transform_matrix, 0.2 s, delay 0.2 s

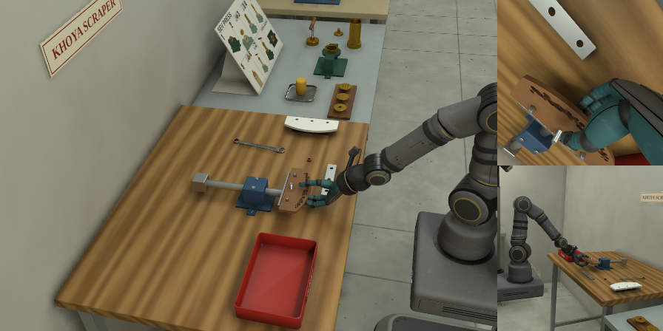R 480 -6 60, 100 1 -4, -4 0 -100, 28, tips 13 19 105, 18 60 105, 4 59 105. Base. Camera 272 1031 1023, 25 -73 -63, -96 -28 -6
matrix: 0.010 -0.045 0.999 0.480 -1.000 -0.001 0.010 -0.006 0.001 -0.999 -0.045 0.060; gripper: 0.028; thumb: 0.013 0.019 0.105; index: 0.018 0.060 0.105; middle: 0.004 0.059 0.105
base: 0.000 0.000 0.000

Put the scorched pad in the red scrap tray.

matrix: 0.012 -0.033 0.999 0.480 -1.000 0.003 0.012 -0.005 -0.003 -0.999 -0.033 0.060; gripper: 0.024; thumb: 0.013 0.022 0.105; index: 0.018 0.058 0.105; middle: 0.004 0.056 0.105
